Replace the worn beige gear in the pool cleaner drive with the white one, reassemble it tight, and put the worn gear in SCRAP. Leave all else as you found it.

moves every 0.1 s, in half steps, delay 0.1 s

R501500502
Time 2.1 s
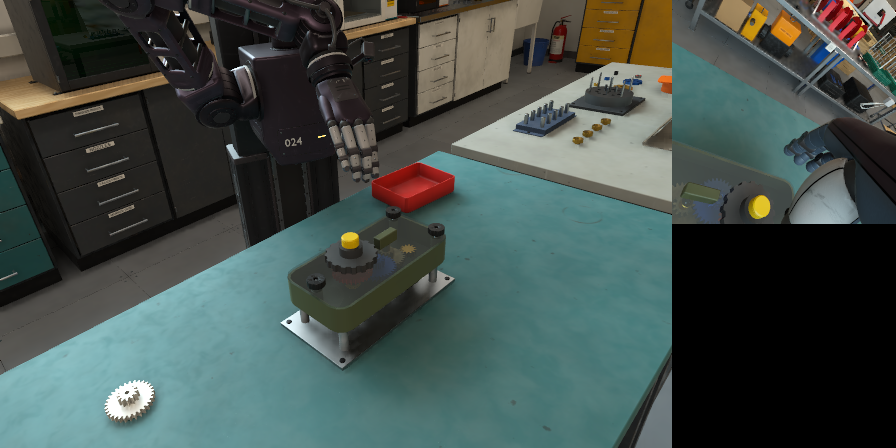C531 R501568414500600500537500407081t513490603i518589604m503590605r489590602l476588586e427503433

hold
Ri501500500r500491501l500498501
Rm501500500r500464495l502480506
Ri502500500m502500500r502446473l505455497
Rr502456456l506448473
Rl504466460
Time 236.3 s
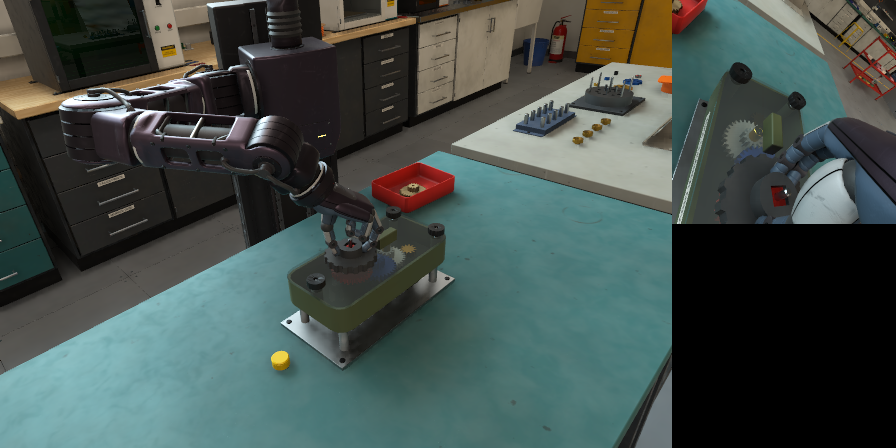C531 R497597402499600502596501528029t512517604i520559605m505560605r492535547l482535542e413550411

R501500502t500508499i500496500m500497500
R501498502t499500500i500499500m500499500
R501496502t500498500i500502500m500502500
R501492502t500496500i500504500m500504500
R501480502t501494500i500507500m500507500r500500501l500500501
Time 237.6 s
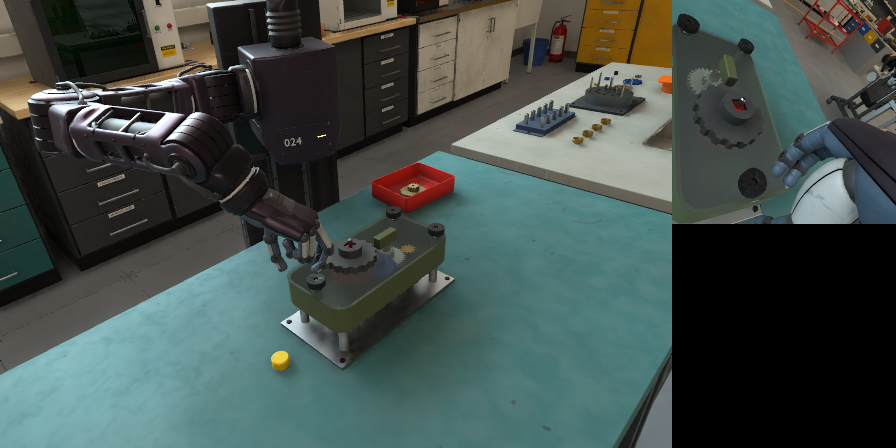C531 R475594380500600501600500490032t513517604i520561605m505562605r492534553l482533549e398549417

R460586459498522501500r500500502e483536504
R479596480497512499500r500500502l501499501e493538500
R492590491e499534498
R497556499e502524496
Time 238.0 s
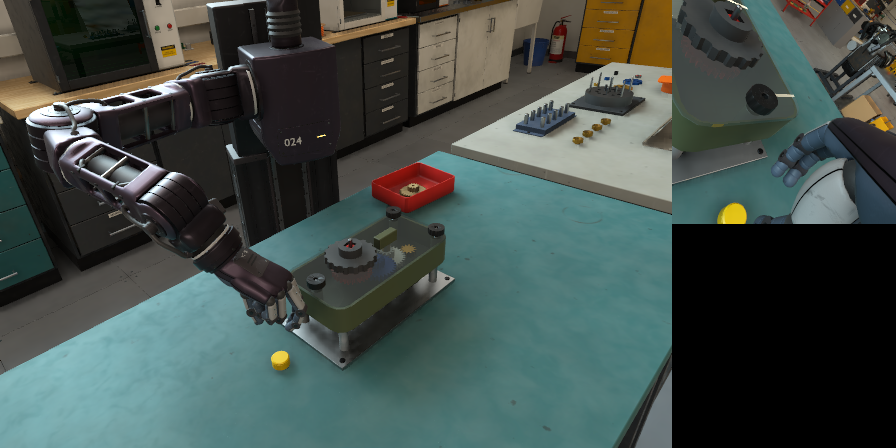C531 R470612374500600500598500480032t513517604i520561605m505562605r492534555l482533550e396556417

R501522502
hold
hold
hold
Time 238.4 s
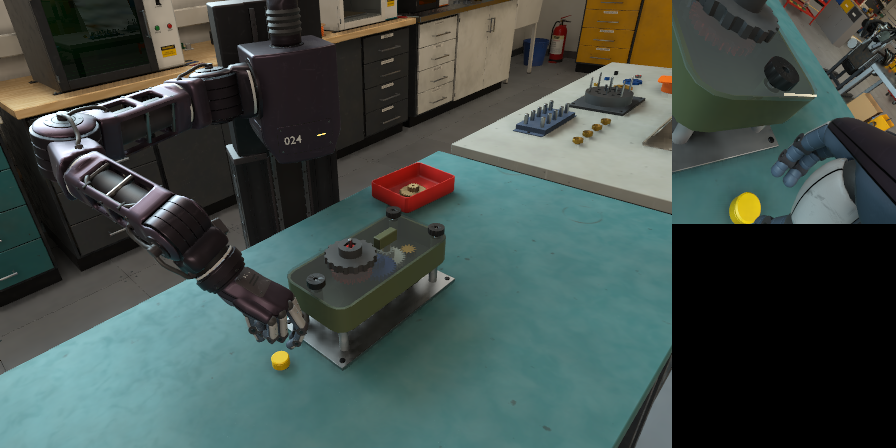C531 R470615374500600500598500480032t513517604i520561605m505562605r492534556l482533550e396558417

hold
R501524504
R502548506
R501552504
R501536502t500505500i500495500m500495500
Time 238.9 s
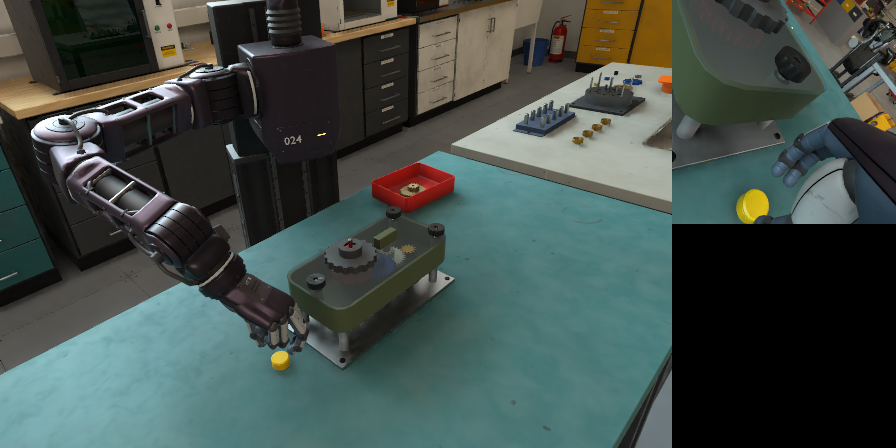C531 R470621374500600500598500480032t513517604i520561605m505562605r492534556l482533550e396561417

R501520502
R501512504t500505500i500495500m500495500
R501506502t500504500i500495500m500495500
R501502502t500504500i500495500m500495500
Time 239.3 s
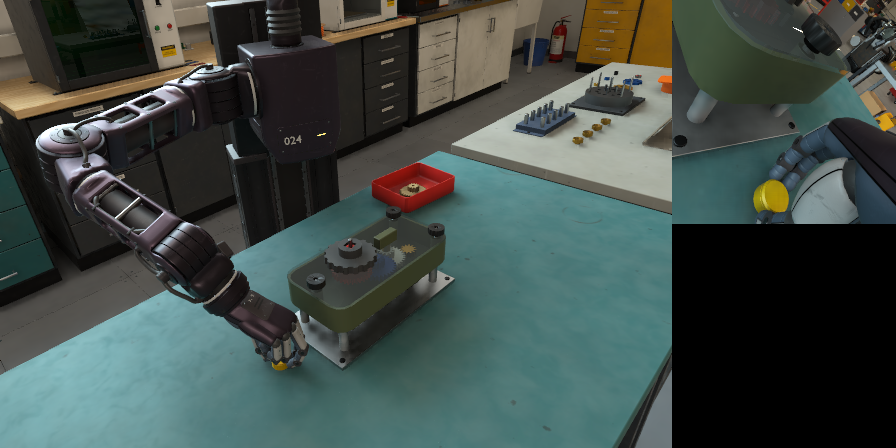C531 R469625375500600500598500480022t513522605i520556606m505556605r492534556l482533550e397562417

Rt500499500i500499500m500494500
Rt500504499i500498499m500499499
Rt501510497i499497498m500498498r500500498l500500498
R501494502t501513497i499495499m500498498
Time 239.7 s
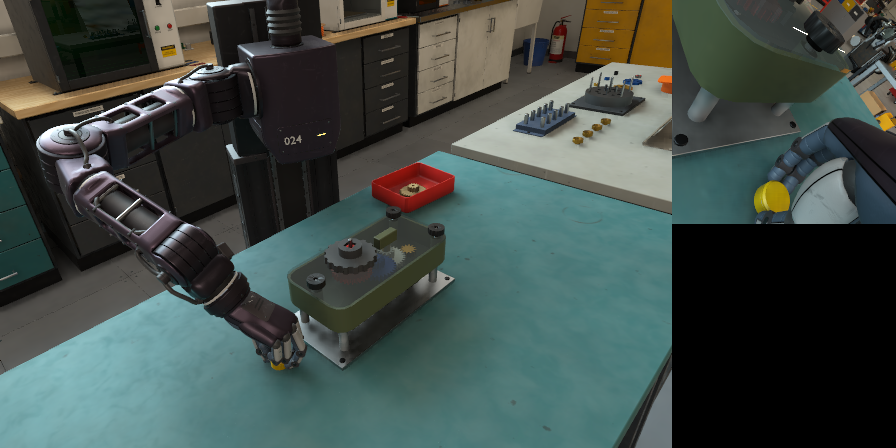C531 R469625374500600500598500480020t513522604i520554605m505555605r492534555l482533549e397563417

R501484502t501511497m500496498r500500497
R501458502i499494499m500495498l501500498
R501426502r500500498
R505400507r500500498l501500498e493456505
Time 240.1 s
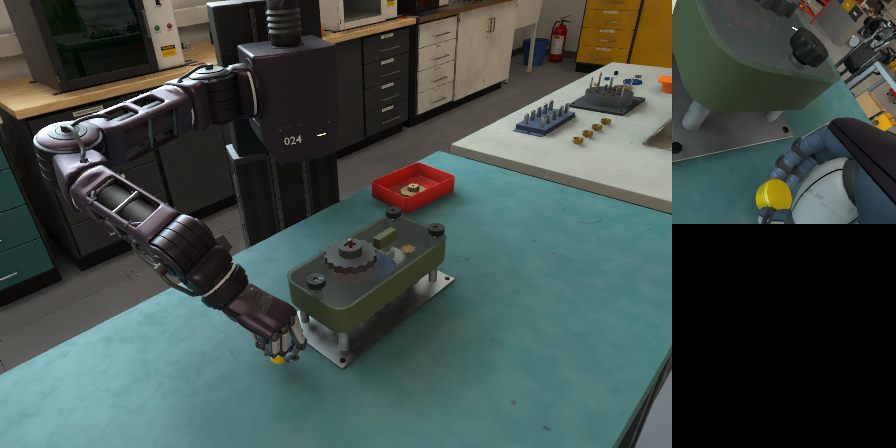C531 R469618374500600500598500480019t513523604i520554606m505555605r492534552l483533547e396560417

R512388514r500500498l500500498e496448505
R525392526t500511497i499494498m500494498r500500498e501450504
R541408542r500500498l500500498e508454502
R560424559r500500498
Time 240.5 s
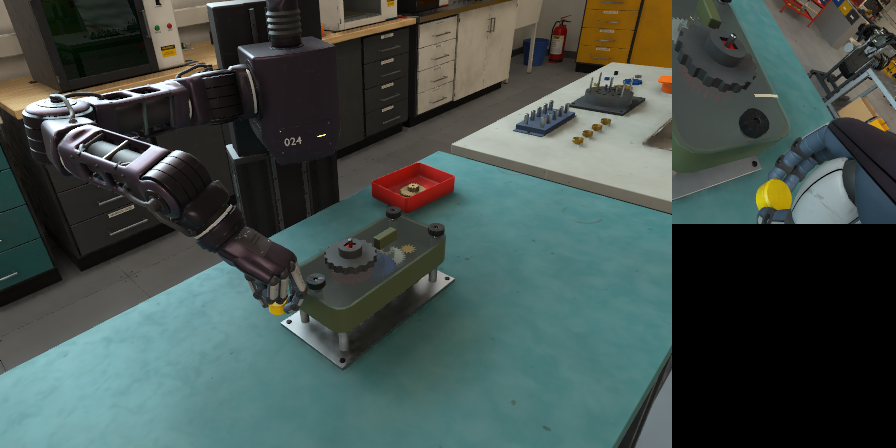C531 R474597379500600499598500480018t513523604i520554605m506555605r492533550l483533545e396550418

R574442573
R584452583
R589458587t501511497r499501499l500501499e548454489
R578478578
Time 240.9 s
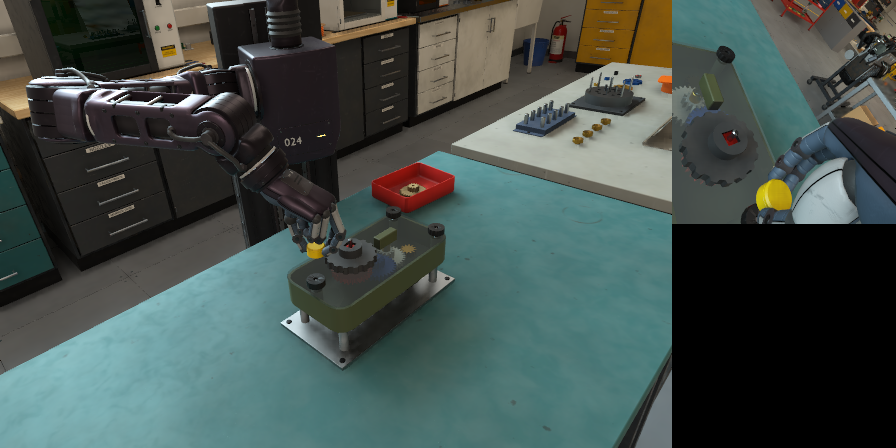C531 R489587394500600499598500480018t512523604i520554605m506555605r492534549l482533544e403541416

R555506555
R529522531
R511516512
Rr500501499l500501500
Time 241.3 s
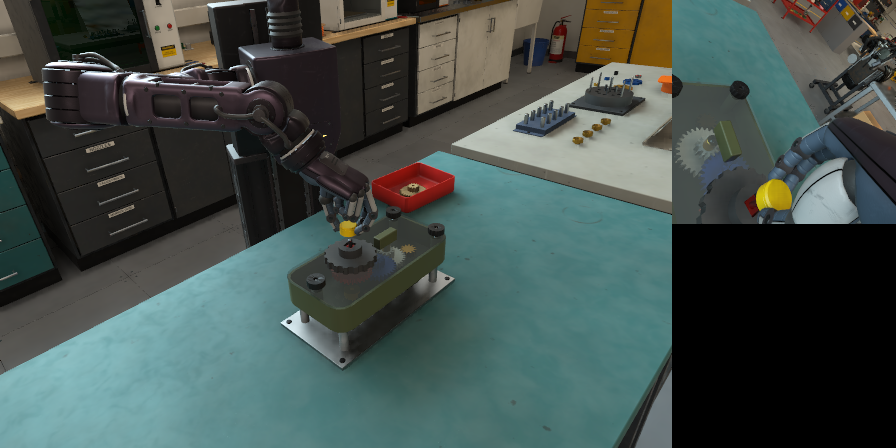C531 R497589402500600500598500480018t512523604i520554605m506555605r491534548l482534543e408539415

hold
hold
R502506503
R501510504
R501512504
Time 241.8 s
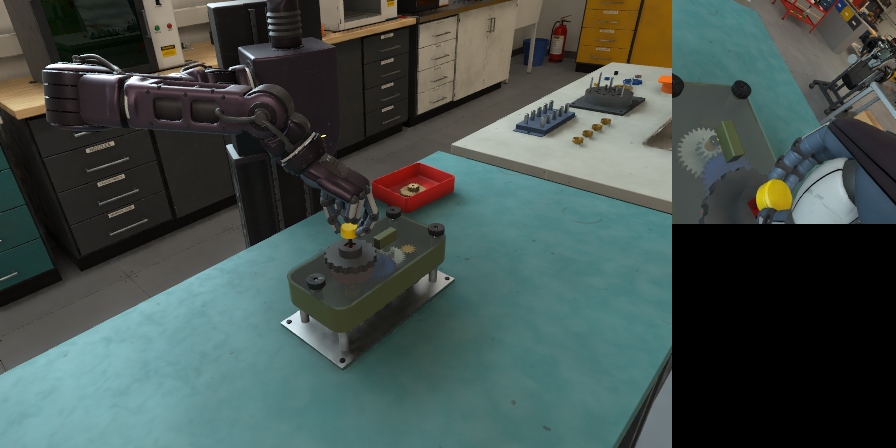C531 R497590402500600500598500480018t512523604i520554605m506555605r491535547l482535543e408540415

R501510502
R501510502
R501508502
R501506502
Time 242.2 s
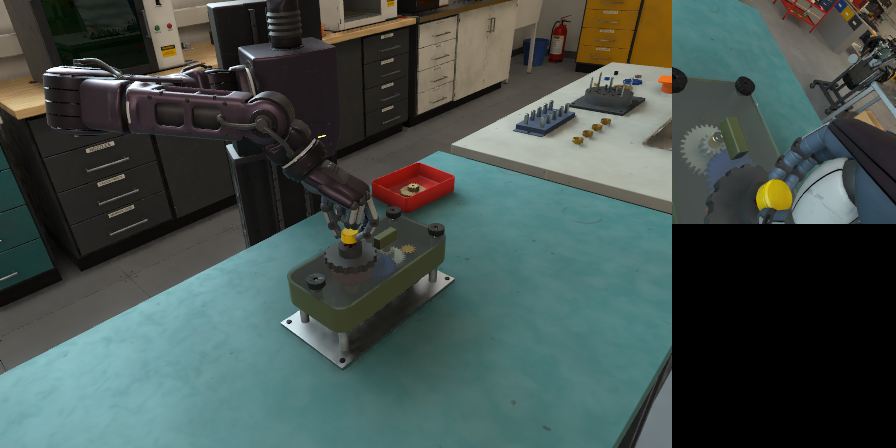C531 R497592402500600500598500480018t512523604i520554605m506555605r491535547l482535543e408541414

hold
hold
Rt502511497m499494498r500501499l500501499
hold
Rt503518495i499491497m499491497r500501500
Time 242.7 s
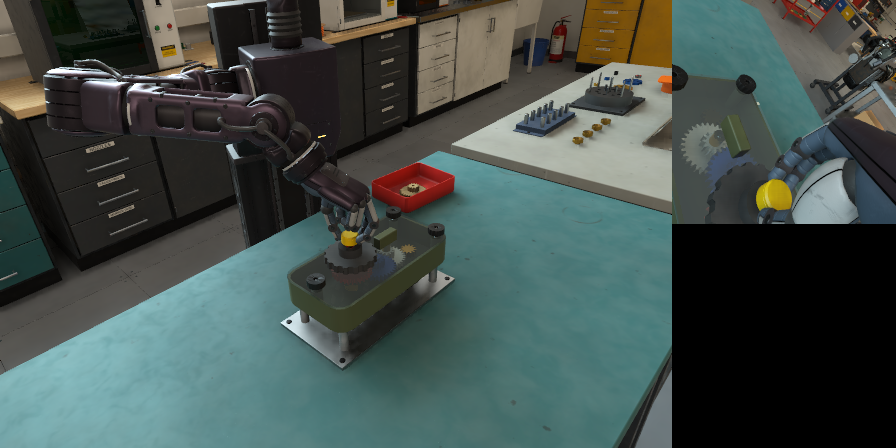C531 R497592402500600500598500480018t513523604i520554605m505555605r492536547l482535542e408541414

Rt503523492i499488496m500489496l500500501
R501506502t502524491
R501518502t502524491i498487496m500488495
R499522503
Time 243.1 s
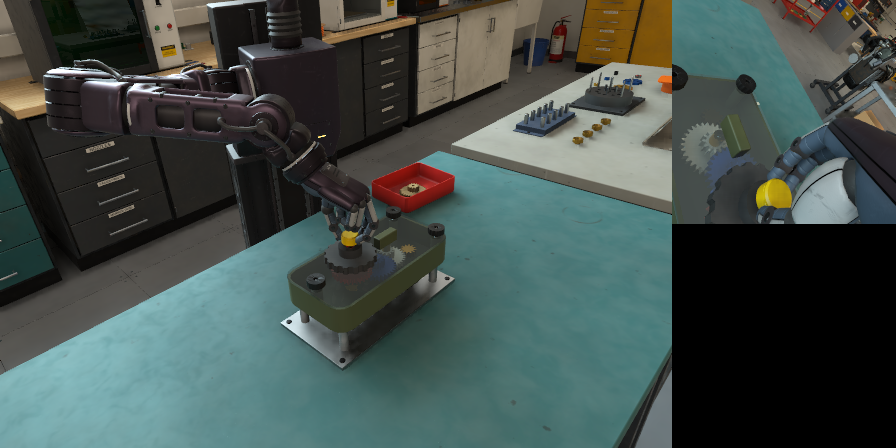C531 R497593402500600500598499480017t514524604i521553605m506554605r492536547l481535543e408541414

R499516503i498488496l500500499
R499508503
R499496503
R499492503
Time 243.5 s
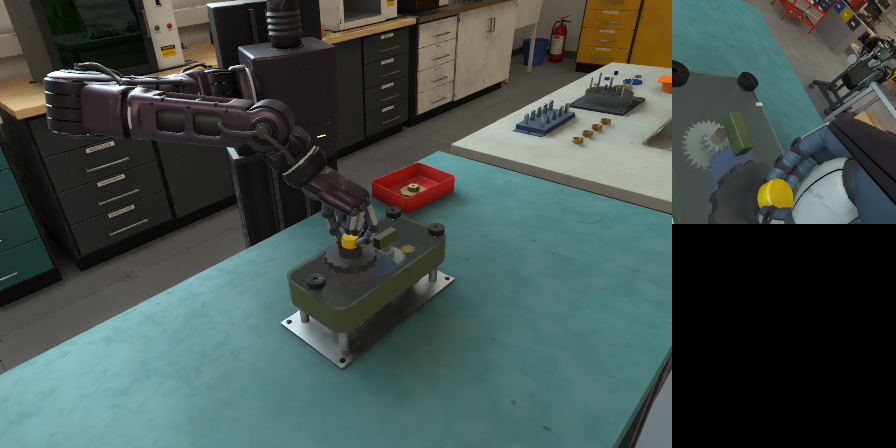C531 R497594402501600499598499480016t513524604i521553605m506554605r492536547l481535543e408542414

R501492504
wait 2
R501496504t501512496i498494498m499494497
R502500503t501500500i500499500m500499500
R501498502t500498500i500502500m500502500
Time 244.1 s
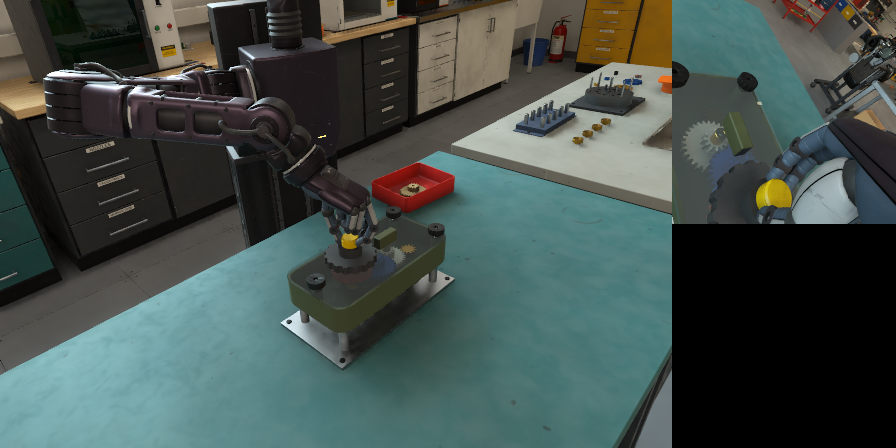C531 R497593402500600500598500480018t513523604i521554605m505555605r492536547l481535542e408542414

R499492503t500496500i501504500m501504500
R499464506t500491500i500511500m500510500r500500501l500500501e496478508
R498436511t500498500i499503500m500502500r500500502
R488424540t500489500i499512500m500511500r500500503l501498504
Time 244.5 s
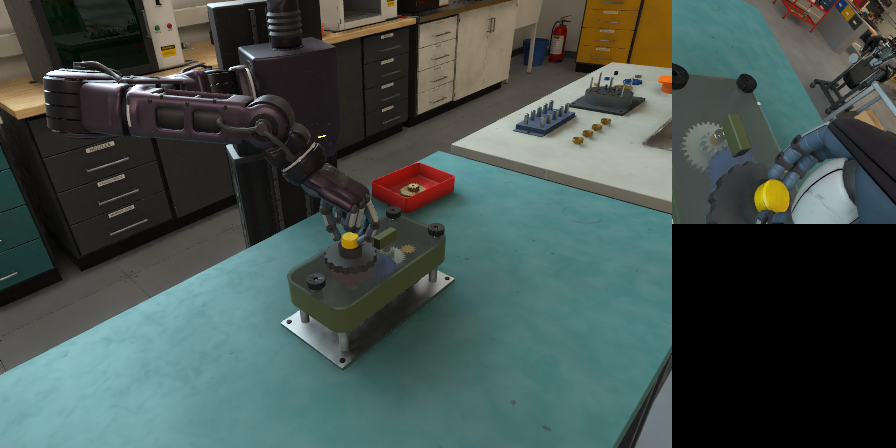C531 R496587402500600500598500480033t513517604i521562605m506562605r492536548l481535543e408538415

R476432567t500486500i499514500m500514500r500499504l501498505
R471448581l501499503
R473466574r500497504
R484482547r500498503l500500501
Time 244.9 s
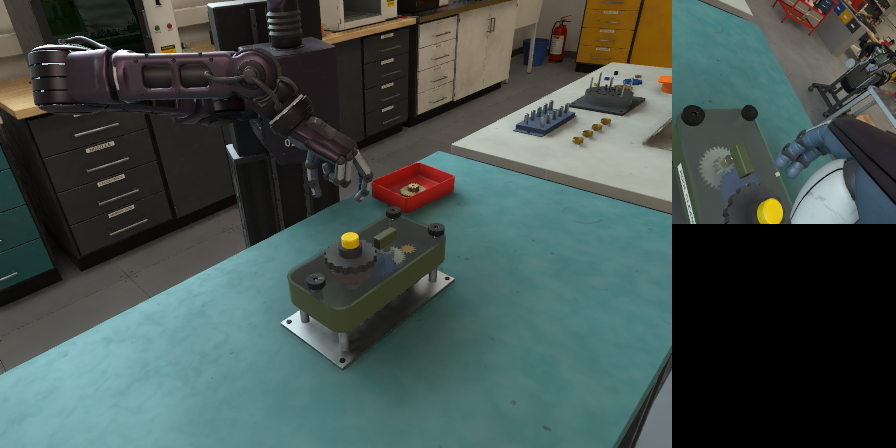C531 R492577414501600499598499480057t513505604i520575606m506575605r492535552l482534547e401533420

R495494521
hold
Rr500501501l500500501
Rl500500501
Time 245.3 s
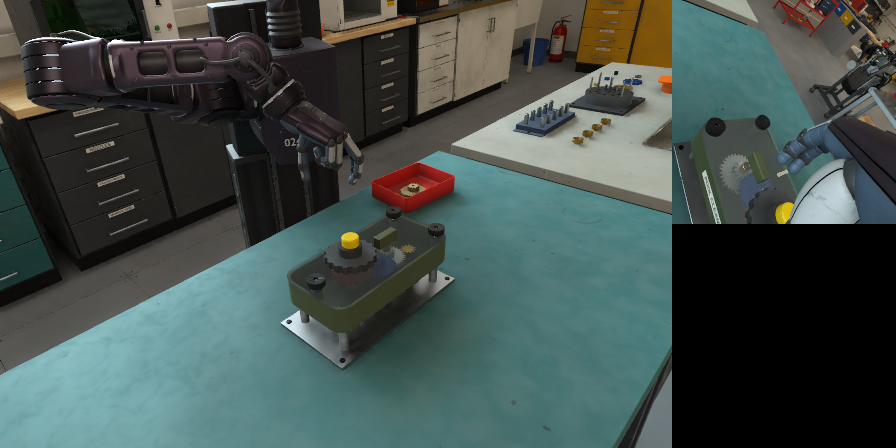C531 R490575418500600499598500480060t513503604i520576605m506576605r492533554l482533548e400533421

hold
hold
Rl501500501
hold
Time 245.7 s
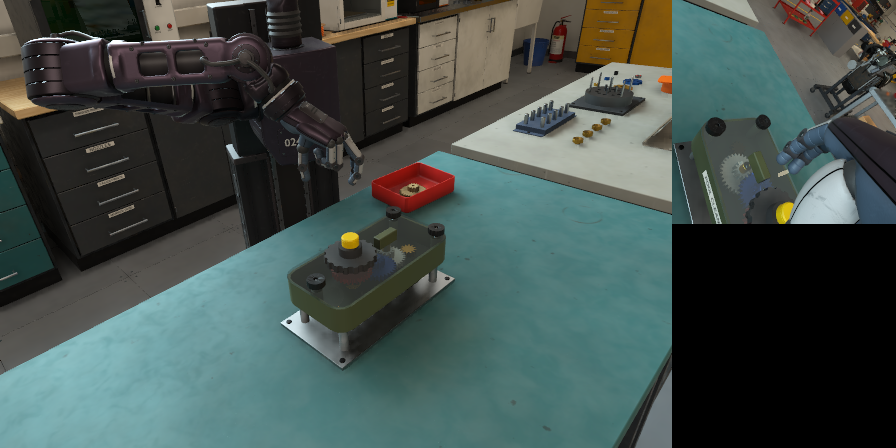C531 R490576418500600500598500480060t513503604i520576605m506576605r492534555l482533549e400533421

hold
Rl500499501
hold
hold
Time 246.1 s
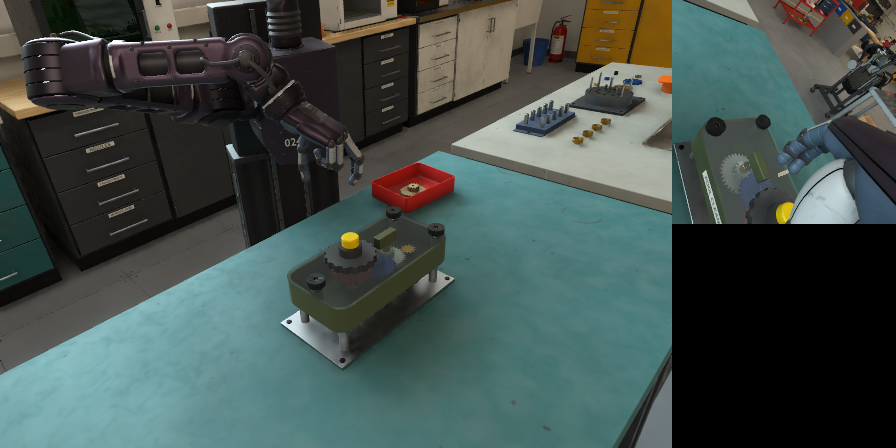C531 R490576418500600500598500480060t513503604i520576605m506576605r492534555l482533550e400533421

done
